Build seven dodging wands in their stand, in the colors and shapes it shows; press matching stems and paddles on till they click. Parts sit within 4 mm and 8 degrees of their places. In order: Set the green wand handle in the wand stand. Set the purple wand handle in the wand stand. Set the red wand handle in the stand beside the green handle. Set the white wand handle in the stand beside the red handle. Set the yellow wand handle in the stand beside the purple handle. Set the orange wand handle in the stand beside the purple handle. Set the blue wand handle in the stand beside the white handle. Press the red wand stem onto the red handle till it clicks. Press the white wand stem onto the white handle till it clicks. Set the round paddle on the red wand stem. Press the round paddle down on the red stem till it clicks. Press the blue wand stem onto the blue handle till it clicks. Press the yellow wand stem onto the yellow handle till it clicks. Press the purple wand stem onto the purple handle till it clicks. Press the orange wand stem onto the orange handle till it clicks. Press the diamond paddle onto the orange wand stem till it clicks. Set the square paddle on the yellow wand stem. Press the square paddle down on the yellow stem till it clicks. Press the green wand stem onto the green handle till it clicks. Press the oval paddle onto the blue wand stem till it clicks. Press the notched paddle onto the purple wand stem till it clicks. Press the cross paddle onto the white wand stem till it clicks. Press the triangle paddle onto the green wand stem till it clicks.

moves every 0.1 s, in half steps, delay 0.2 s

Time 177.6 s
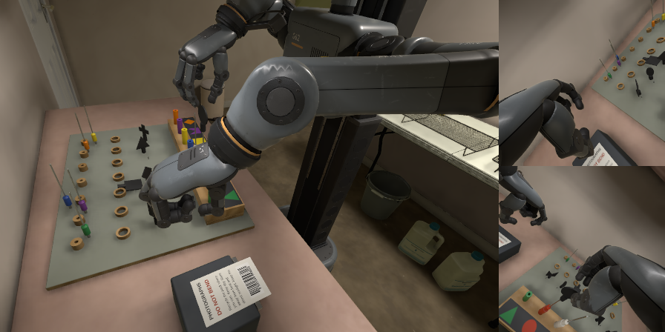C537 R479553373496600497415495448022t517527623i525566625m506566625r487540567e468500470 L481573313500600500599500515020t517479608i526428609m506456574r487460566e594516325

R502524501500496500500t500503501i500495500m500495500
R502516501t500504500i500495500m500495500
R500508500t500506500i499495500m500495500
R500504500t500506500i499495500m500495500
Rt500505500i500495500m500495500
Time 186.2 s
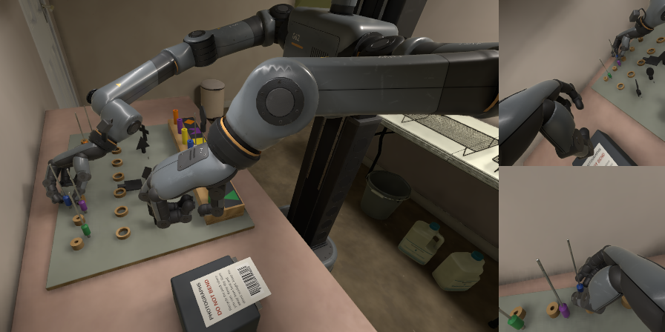C537 R403611355504571430400500495017t517530623i525564625m506564624r487540566e466552465 L481573313500600500599500515020t517479608i526428609m506456574r487460566e594516324

Rt500503500i500495500m500495500
Rt500503500i500495500m500495500
Rt500499500i500495500m500499500
R500500500t501506498i500497498m500497498
Rt503523492i499490496m500490495r500500498
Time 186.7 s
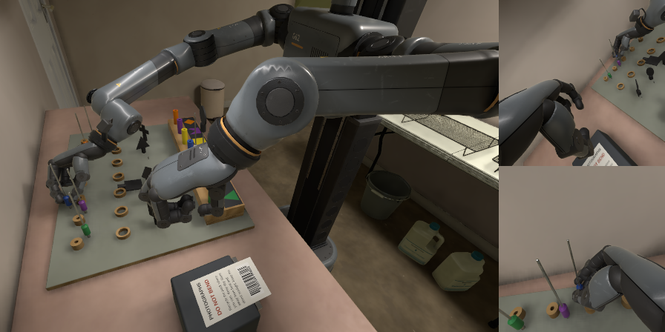C537 R403611355504571430400500495008t517533624i524557625m506557625r487540566e466552465 L481573313500600500599500515020t517479608i526428609m506456574r487460566e594516324

Rt505536483i499485492m500484491r500500497
R500494500t503529487i499486494m500487493r500500497
R504470502t502523490i499487494r500500497
R508442506502498501500r500500497
R530430526506500502500t502522490r500500497
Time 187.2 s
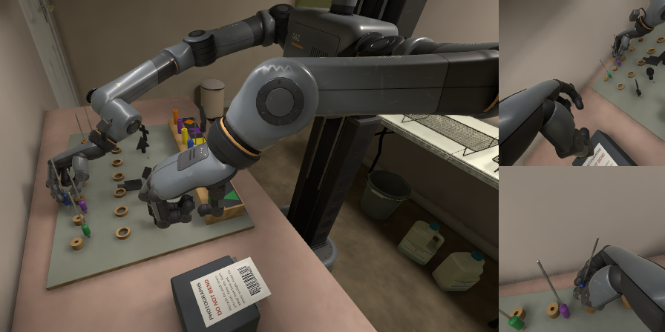C537 R403610355504571430400500495001t518538622i524555624m506557624r487540563e466552465 L481573313500600500599500515020t517479608i526428609m506456574r487460566e594516324

R556432546509500504500i499488495r500500497
R573440558509500504500t502524489i499487494m500486492
R580452563509500504500t503528486i499485493m500484491r500501498
R582460563509500504500t503531484i499483492m500482490r500501498
R583466564510500502500t504532483i499482491m500481489
